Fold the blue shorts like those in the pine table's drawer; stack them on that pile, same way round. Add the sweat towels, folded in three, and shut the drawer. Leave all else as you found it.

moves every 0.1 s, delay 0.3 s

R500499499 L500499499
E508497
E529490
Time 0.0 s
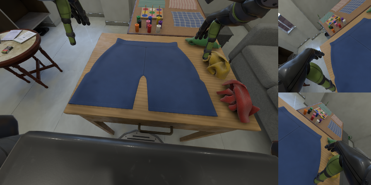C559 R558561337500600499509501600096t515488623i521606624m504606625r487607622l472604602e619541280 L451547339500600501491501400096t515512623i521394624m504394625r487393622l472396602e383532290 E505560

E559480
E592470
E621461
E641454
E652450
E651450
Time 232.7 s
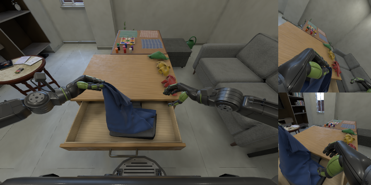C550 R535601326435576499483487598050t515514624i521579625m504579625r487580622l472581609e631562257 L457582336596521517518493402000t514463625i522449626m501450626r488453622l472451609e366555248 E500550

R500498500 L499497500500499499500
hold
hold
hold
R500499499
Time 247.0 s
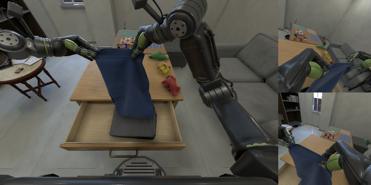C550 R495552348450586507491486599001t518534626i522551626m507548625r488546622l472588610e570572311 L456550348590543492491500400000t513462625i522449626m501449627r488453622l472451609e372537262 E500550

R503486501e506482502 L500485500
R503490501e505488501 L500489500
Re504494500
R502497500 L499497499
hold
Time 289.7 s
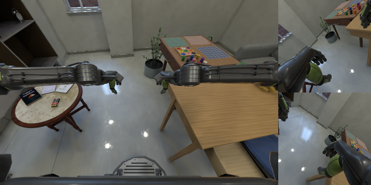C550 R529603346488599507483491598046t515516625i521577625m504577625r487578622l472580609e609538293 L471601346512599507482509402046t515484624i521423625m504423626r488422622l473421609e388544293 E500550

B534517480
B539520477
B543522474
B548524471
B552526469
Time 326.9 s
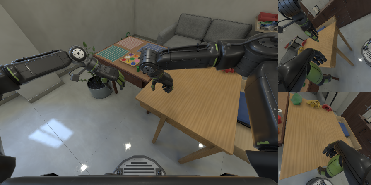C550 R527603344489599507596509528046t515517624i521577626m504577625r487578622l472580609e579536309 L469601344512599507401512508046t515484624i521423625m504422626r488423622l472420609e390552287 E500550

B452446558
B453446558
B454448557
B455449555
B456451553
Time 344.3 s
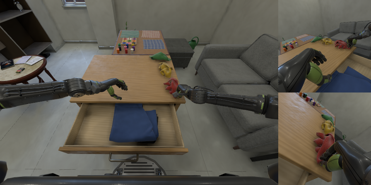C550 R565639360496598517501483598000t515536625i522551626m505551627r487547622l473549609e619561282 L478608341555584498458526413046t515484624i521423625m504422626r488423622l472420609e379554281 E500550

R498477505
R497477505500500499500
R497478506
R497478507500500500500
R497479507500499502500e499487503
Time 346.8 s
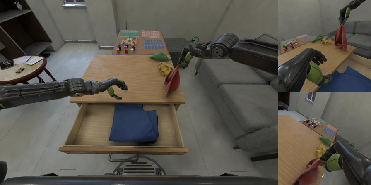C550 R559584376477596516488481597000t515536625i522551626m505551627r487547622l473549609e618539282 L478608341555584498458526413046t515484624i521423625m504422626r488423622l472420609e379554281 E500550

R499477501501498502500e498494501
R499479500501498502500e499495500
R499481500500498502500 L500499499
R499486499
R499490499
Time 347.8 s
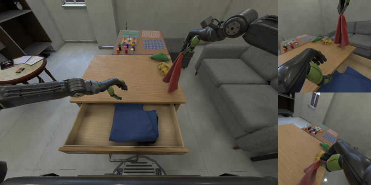C550 R558568378471594516484479596000t515536625i522551626m505551627r487547622l473549609e617535282 L478608341555584498458526413046t515484624i521423625m504422626r488423622l472420609e379554281 E500550

hold
hold
hold
hold
hold
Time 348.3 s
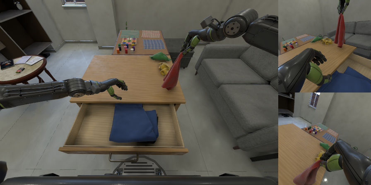C550 R558568378471594516484479597000t515536625i522551626m505551627r487547622l473549609e617535282 L478608341555584498458526413046t515484624i521423625m504422626r488423622l472420609e379554281 E500550

hold
hold
hold
hold
hold
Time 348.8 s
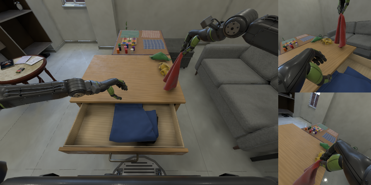C550 R558568378471594516484479597000t515536625i522551626m505551627r487547622l473549609e617535282 L478608341555584498458526413046t515484624i521423625m504422626r488423622l472420609e379554281 E500550

hold
hold
hold
hold
hold
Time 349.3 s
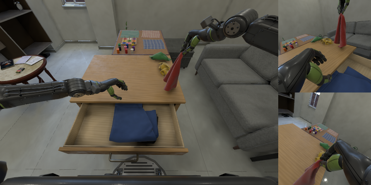C550 R558568378471594516484479597000t515536625i522551626m505551627r487547622l473549609e617535282 L478608341555584498458526413046t515484624i521423625m504422626r488423622l472420609e379554281 E500550

hold
hold
hold
hold
hold
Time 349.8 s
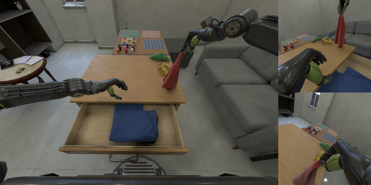C550 R558568378471594516484479597000t515536625i522551626m505551627r487547622l473549609e617535282 L478608341555584498458526413046t515484624i521423625m504422626r488423622l472420609e379554281 E500550

hold
hold
hold
hold
hold
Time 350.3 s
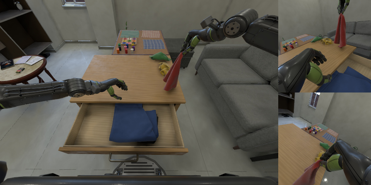C550 R558568378471594516484479597000t515536625i522551626m505551627r487547622l473549609e617535282 L478608341555584498458526413046t515484624i521423625m504422626r488423622l472420609e379554281 E500550

hold
hold
hold
hold
hold
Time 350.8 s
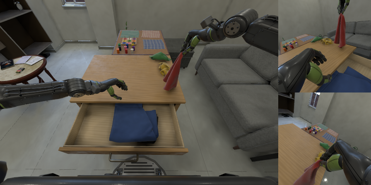C550 R558568378471594516484479597000t515536625i522551626m505551627r487547622l473549609e617535282 L478608341555584498458526413046t515484624i521423625m504422626r488423622l472420609e379554281 E500550

hold
hold
hold
hold
hold
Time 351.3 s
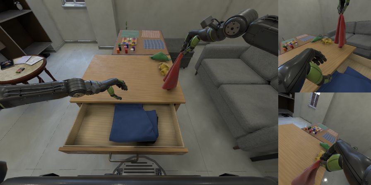C550 R558568378471594516484479597000t515536625i522551626m505551627r487547622l473549609e617535282 L478608341555584498458526413046t515484624i521423625m504422626r488423622l472420609e379554281 E500550

hold
hold
hold
hold
hold
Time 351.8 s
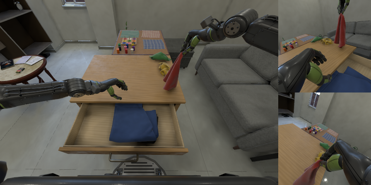C550 R558568378471594516484479597000t515536625i522551626m505551627r487547622l473549609e617535282 L478608341555584498458526413046t515484624i521423625m504422626r488423622l472420609e379554281 E500550

hold
hold
hold
hold
hold
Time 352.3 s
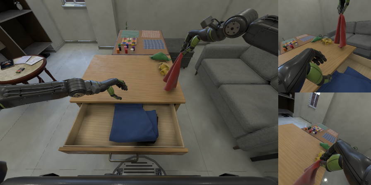C550 R558568378471594516484479597000t515536625i522551626m505551627r487547622l473549609e617535282 L478608341555584498458526413046t515484624i521423625m504422626r488423622l472420609e379554281 E500550

hold
hold
hold
hold
hold
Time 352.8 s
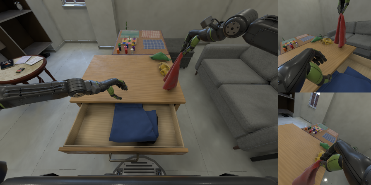C550 R558568378471594516484479597000t515536625i522551626m505551627r487547622l473549609e617535282 L478608341555584498458526413046t515484624i521423625m504422626r488423622l472420609e379554281 E500550

hold
hold
hold
hold
hold
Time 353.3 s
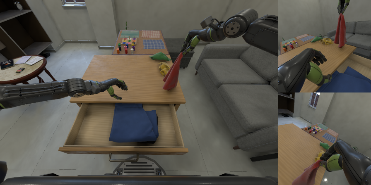C550 R558568378471594516484479597000t515536625i522551626m505551627r487547622l473549609e617535282 L478608341555584498458526413046t515484624i521423625m504422626r488423622l472420609e379554281 E500550

hold
hold
hold
hold
hold
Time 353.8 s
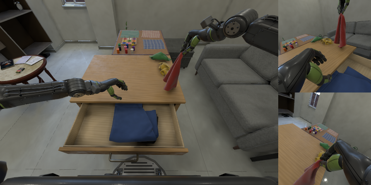C550 R558568378471594516484479597000t515536625i522551626m505551627r487547622l473549609e617535282 L478608341555584498458526413046t515484624i521423625m504422626r488423622l472420609e379554281 E500550

hold
hold
hold
hold
R498495497 L498499499499500498500
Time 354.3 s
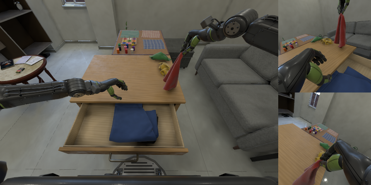C550 R558568378471594516484479597000t515536625i522551626m505551627r487547622l473549609e617535282 L478608341555584498458526413046t515484624i521423625m504422626r488423622l472420609e379554281 E500550

R496492496 L496499500497500496500
R494490496 L496500500497501495500
R494490496 L496500501497500495500
R494490496e499498500 L494500502497499496500e500497500
R494490496e498496501 L494499502497500496500e495516493
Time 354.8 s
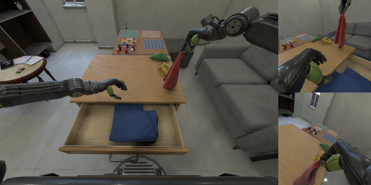C550 R557566377471594516484479597000t515536625i522551626m505551627r487547622l473549609e617534282 L477608341558581495458525413046t515484624i521423625m504422626r488423622l472420609e379550281 E500550

R492487495e497493501 L494500500496501494500e492531488
R489484494 L493500500495501492500e493535486
R488483493 L492500501494501491500e496532488
R488484492 L492500502495501491500e498526490
R488485493 L493500502495501491500
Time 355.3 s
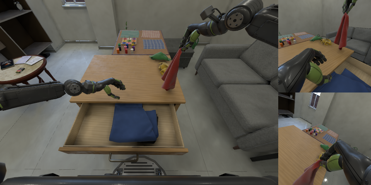C550 R553560375471594516484479596000t515536625i522551626m505551627r487547622l473549609e616531282 L474608342566574489460522411046t515484624i521423625m504422626r488423622l472420609e377559277 E500550

R487487493 L494500502495500491500
R487488492 L495500502495500492500
R487488492 L495500501495501493500
R487489492 L496500501495501493500
R486490492 L496500502496501493500
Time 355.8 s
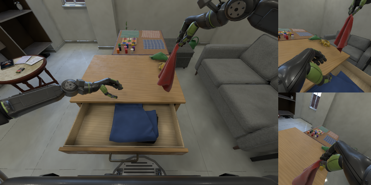C550 R546553372471594516484479596000t515536625i522551626m505551627r487547622l473549609e614527283 L470609344577561481463519409046t515484624i521423625m504422626r488423622l472420609e377570273 E500550

R485491492 L496500502496500494500
R485492492 L496500502496500494500e504513499
R486492492 L497501502496501494500e505515499
R485491491501499501500 L497502502496501494500
R485491491 L497501502496500493500
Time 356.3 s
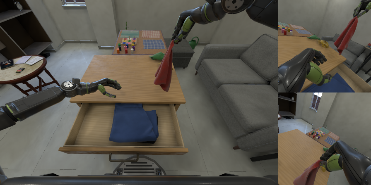C550 R538548368471594516485479597000t515536625i522551626m505551627r487547622l473549609e611523284 L468608345584549476464516408046t515484624i521423625m504422626r488423622l472420609e378576272 E500550

R485492492500500501500 L496500502496500494500e505513499
R484493491500500502500 L496501502496501494500e506514499
R483494491 L497501502496501494500e506512500
R484494491501499502500 L498501502496500495500
R484494491e493492501 L498502502496500495500
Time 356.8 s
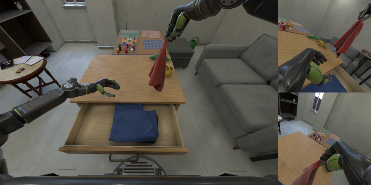C550 R529545364469594516484478596000t515536625i522551626m505551627r487547622l473549609e608520286 L466609346588537471464513407046t515484624i521423625m504422626r488423622l472420609e381583272 E500550

R483494491501499502500 L499502502497501495500e507513501
R482495491 L499501502497501495500
R482495490501500502500 L499501502497500495500
R483496490501500502500 L499502502497500496500e507510500
R484497491501499502500 L499502501498500496500
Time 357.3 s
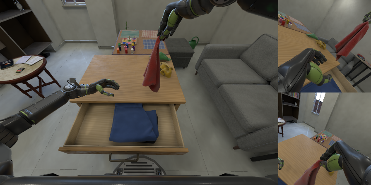C550 R520542360466592517484476596000t515536625i522551626m505551627r487547622l473549609e605516287 L465610348591526468465510407046t515484624i521423625m504422626r488423622l472420609e384588272 E500550

R486498492500499502500 L500501501498500497500
R490499494 L500500501498500498500e506508501
R493499496501500501500 Le505508499
L501500499
hold
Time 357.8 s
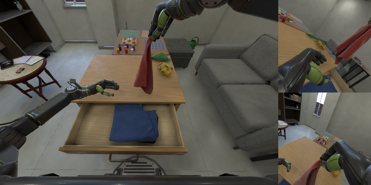C550 R512541356463591518484475595000t515536625i522551626m505551627r487547622l473549609e602515288 L465611349593518467465508407046t515484624i521423625m504422626r488423622l472420609e387593272 E500550

hold
hold
hold
hold
R501499498
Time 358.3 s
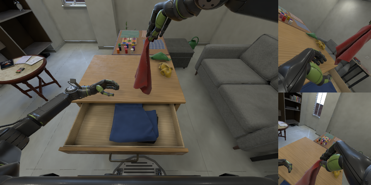C550 R511541356463591519484474595000t515536625i522551626m505551627r487547622l473549609e601514289 L465611349593518467465508407046t515484624i521423625m504422626r488423622l472420609e388594272 E500550

R502499498
hold
hold
hold
hold
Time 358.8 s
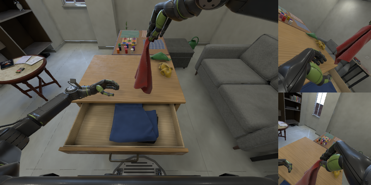C550 R511541356463591519484474595000t515536625i522551626m505551627r487547622l473549609e602515288 L465611349593518467465508407046t515484624i521423625m504422626r488423622l472420609e388594272 E500550

hold
hold
hold
hold
hold
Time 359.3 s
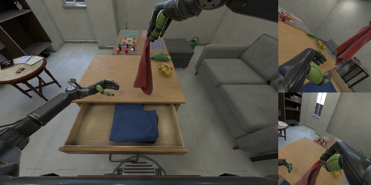C550 R511541356463591519484474595000t515536625i522551626m505551627r487547622l473549609e602515288 L465611349593518467465508407046t515484624i521423625m504422626r488423622l472420609e388594272 E500550

hold
hold
hold
hold
hold
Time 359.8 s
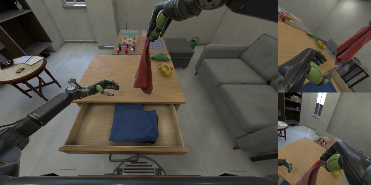C550 R511541356463591519484474595000t515536625i522551626m505551627r487547622l473549609e602515288 L465611349593518467465508407046t515484624i521423625m504422626r488423622l472420609e388594272 E500550

hold
hold
hold
hold
hold
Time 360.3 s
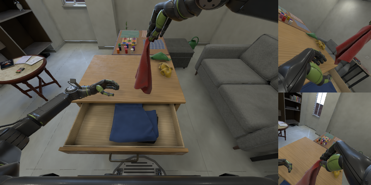C550 R511541356463591519484474595000t515536625i522551626m505551627r487547622l473549609e602515288 L465611349593518467465508407046t515484624i521423625m504422626r488423622l472420609e388594272 E500550

hold
hold
hold
hold
hold
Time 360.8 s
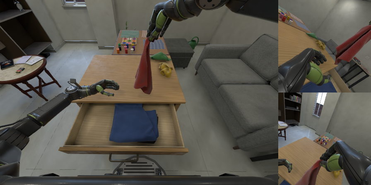C550 R511541356463591519484474595000t515536625i522551626m505551627r487547622l473549609e602515288 L465611349593518467465508407046t515484624i521423625m504422626r488423622l472420609e388594272 E500550

hold
hold
hold
hold
hold
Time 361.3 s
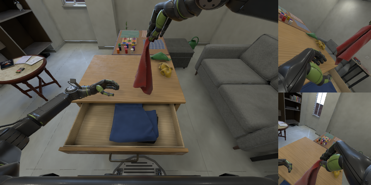C550 R511541356463591519484474595000t515536625i522551626m505551627r487547622l473549609e602515288 L465611349593518467465508407046t515484624i521423625m504422626r488423622l472420609e388594272 E500550

hold
hold
hold
hold
hold
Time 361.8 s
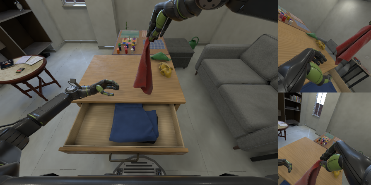C550 R511541356463591519484474595000t515536625i522551626m505551627r487547622l473549609e602515288 L465611349593518467465508407046t515484624i521423625m504422626r488423622l472420609e388594272 E500550

hold
hold
hold
hold
hold
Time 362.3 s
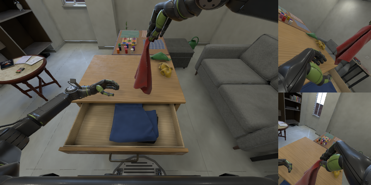C550 R511541356463591519484474595000t515536625i522551626m505551627r487547622l473549609e602515288 L465611349593518467465508407046t515484624i521423625m504422626r488423622l472420609e388594272 E500550

hold
hold
hold
hold
hold
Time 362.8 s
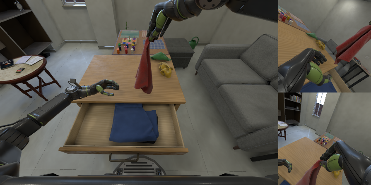C550 R511541356463591519484474595000t515536625i522551626m505551627r487547622l473549609e602515288 L465611349593518467465508407046t515484624i521423625m504422626r488423622l472420609e388594272 E500550

hold
hold
hold
hold
hold
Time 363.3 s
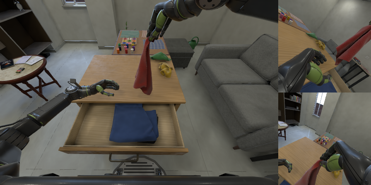C550 R511541356463591519484474595000t515536625i522551626m505551627r487547622l473549609e602515288 L465611349593518467465508407046t515484624i521423625m504422626r488423622l472420609e388594272 E500550

hold
hold
hold
hold
hold
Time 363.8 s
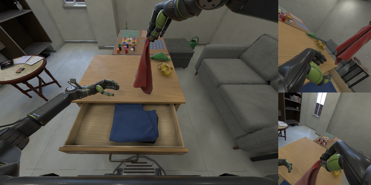C550 R511541356463591519484474595000t515536625i522551626m505551627r487547622l473549609e602515288 L465611349593518467465508407046t515484624i521423625m504422626r488423622l472420609e388594272 E500550

hold
hold
hold
hold
hold
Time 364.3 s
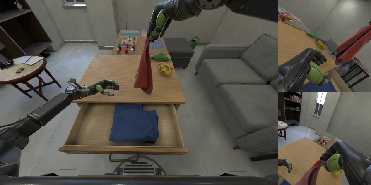C550 R511541356463591519484474595000t515536625i522551626m505551627r487547622l473549609e602515288 L465611349593518467465508407046t515484624i521423625m504422626r488423622l472420609e388594272 E500550

hold
R501500498500497500500 L501498500500501500500t500497500i500501500m500501500r500503500l500503500
R501500497501493500500 Lt500489499i500505499m500503499
R502501496503489499500 L501497499501501501500t500495500i500502500m500502500r500502500e503504501
R503502495504487499500 L502497499502502502500t501489498i500506499m500504499e503503501
R502503494503486499500 L502497499502502503500t500504501i500500501m500501501
R502502494503485499500 L502497499e503502502
